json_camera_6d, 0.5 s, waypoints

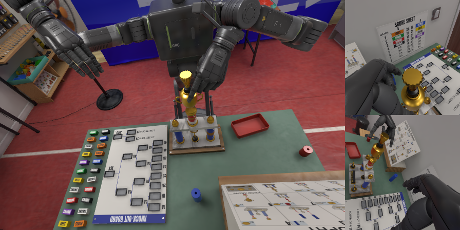R -265 -159 516, 19 57 80, 75 44 -49, 96, tips 15 -12 123, 21 106 124, 4 106 125, -13 107 122, -28 104 102. L 67 -91 515, -32 44 84, 26 -81 53, 62, tips 15 6 124, 15 -99 126, 6 -44 74, -10 -40 66, -22 -39 59. Base. Camera 1641, -18 -58 -80
{"right": {"position": [-0.265, -0.159, 0.516], "rotation": [0.632, -0.691, 0.351, 0.752, 0.439, -0.491], "gripper": 0.096, "thumb": [0.015, -0.012, 0.123], "index": [0.021, 0.106, 0.124], "middle": [0.004, 0.106, 0.125], "ring": [-0.013, 0.107, 0.122], "little": [-0.028, 0.104, 0.102]}, "left": {"position": [0.067, -0.091, 0.515], "rotation": [-0.913, -0.381, -0.145, 0.255, -0.811, 0.527], "gripper": 0.062, "thumb": [0.015, 0.006, 0.124], "index": [0.015, -0.099, 0.126], "middle": [0.006, -0.044, 0.074], "ring": [-0.010, -0.040, 0.066], "little": [-0.022, -0.039, 0.059]}, "base": [0.000, 0.000, 0.000]}

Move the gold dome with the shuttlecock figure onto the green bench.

{"right": {"position": [-0.265, -0.159, 0.516], "rotation": [0.633, -0.691, 0.350, 0.752, 0.440, -0.491], "gripper": 0.096, "thumb": [0.015, -0.012, 0.123], "index": [0.021, 0.106, 0.124], "middle": [0.004, 0.106, 0.125], "ring": [-0.013, 0.107, 0.122], "little": [-0.028, 0.104, 0.102]}, "left": {"position": [0.062, -0.083, 0.531], "rotation": [-0.913, -0.381, -0.145, 0.255, -0.811, 0.527], "gripper": 0.055, "thumb": [0.015, 0.001, 0.124], "index": [0.015, -0.095, 0.126], "middle": [0.006, -0.043, 0.075], "ring": [-0.010, -0.040, 0.067], "little": [-0.021, -0.039, 0.059]}, "base": [0.000, 0.000, 0.000]}
